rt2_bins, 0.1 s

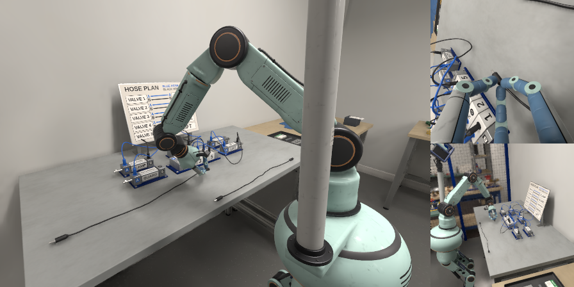R 412 98 898, 3 -68 -73, 1 73 -68, 6, tips 0 -18 147, 8 1 143, -7 1 143. Base. Camera -211 589 1321, 70 -62 -36, -66 -75 3

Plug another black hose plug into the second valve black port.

0 128 128 143 140 121 126 255 128 128 128 126 127 127 130 127 127 128 128 128
